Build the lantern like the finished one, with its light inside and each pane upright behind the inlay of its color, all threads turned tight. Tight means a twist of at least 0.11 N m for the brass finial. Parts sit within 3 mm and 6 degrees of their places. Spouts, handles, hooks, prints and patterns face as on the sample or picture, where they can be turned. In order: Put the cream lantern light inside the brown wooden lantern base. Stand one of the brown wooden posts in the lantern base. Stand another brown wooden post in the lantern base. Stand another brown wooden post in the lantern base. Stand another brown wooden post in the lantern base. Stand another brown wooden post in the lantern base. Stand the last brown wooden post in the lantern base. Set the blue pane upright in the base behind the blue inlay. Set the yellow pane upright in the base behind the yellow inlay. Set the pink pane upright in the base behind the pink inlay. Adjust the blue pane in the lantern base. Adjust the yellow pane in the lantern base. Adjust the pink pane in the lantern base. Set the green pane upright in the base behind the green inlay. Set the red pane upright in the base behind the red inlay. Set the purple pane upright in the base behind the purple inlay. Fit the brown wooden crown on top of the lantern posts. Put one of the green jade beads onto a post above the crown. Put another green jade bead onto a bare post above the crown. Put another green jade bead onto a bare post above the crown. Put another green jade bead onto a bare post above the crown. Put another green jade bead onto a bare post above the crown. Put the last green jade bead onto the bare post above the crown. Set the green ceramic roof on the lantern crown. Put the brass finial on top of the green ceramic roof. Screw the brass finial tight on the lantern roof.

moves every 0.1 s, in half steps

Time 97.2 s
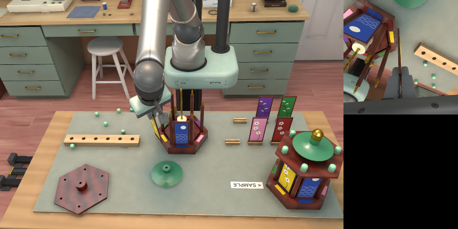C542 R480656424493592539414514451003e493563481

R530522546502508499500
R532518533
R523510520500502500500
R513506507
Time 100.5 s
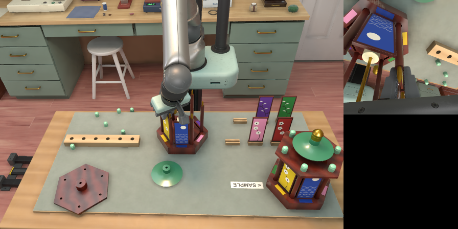C542 R490664432481591537412501453010e501559484

R500478500
R500486500
R500492500
R500494500
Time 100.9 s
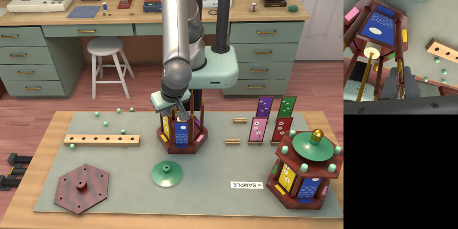C542 R490661432481591537412501453010e501558486

R500492500
R500484500
R502470499500498500500
R505454497500496500500
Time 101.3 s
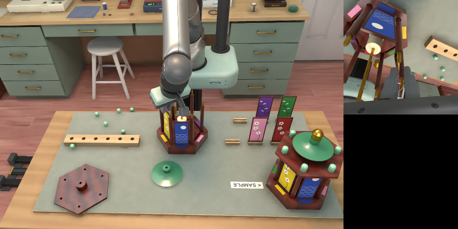C542 R490655432481591537412501452010e501557488

R516444496500490500500
R532442493501482502500
R555450488501474502503
R573464486500468500500
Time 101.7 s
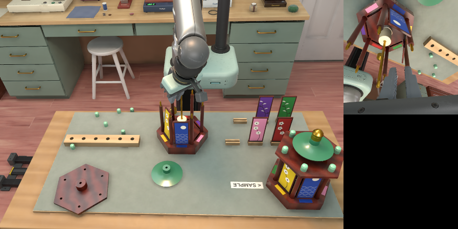C542 R500644429475591533421500439013e505554492

R589482489500464500504
R597496492500464500500
R598508495500464500504
R599516497500462500500
